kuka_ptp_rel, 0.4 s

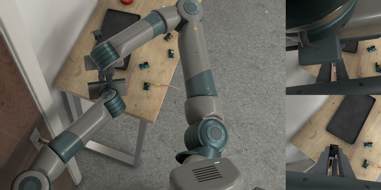R joints 109 66 -94 129 82 -108 -61, 502 -431 151, 20 -36 -91, -87 -50 0, 24. L joints 95 -15 -91 97 -132 61 -114, 488 -402 148, 42 -66 -62, -86 -52 -2, 11. Torso joints 624. Camera 193 192 1313, 10 -44 -89, -94 -35 7

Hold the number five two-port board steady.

R: PTP_REL {A1 -0.01, A2 -0.11, A3 -0.01, A4 -0.06, A5 0.01, A6 -0.02, A7 0.05}
R: GRIP(0.0)
L: PTP_REL {A1 -0.46, A2 0.67, A3 0.23, A4 0.11, A5 0.41, A6 -1.29, A7 -0.62}
L: GRIP(0.0)
